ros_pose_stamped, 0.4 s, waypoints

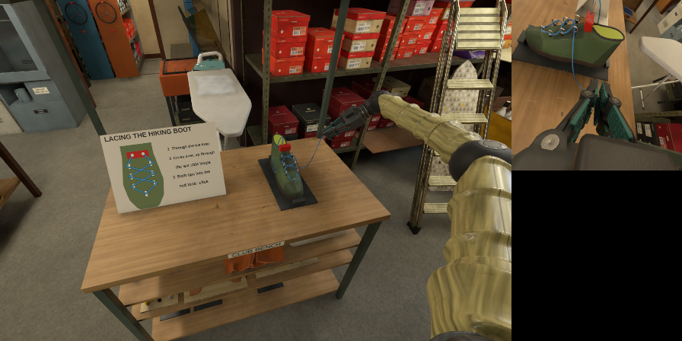R 869 -657 178, 30 71 -64, 95 -25 17, 5. Camera 130 -34 716, 72 -27 -64, -36 -93 0
pose: {position: {x: 0.8694, y: -0.6567, z: 0.1783}, orientation: {x: -0.694, y: -0.580, z: -0.380, w: 0.193}}
gripper: {position: 0.0053}

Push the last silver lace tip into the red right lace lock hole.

pose: {position: {x: 0.8707, y: -0.6295, z: 0.2429}, orientation: {x: -0.663, y: -0.442, z: -0.553, w: 0.244}}
gripper: {position: 0.0000}
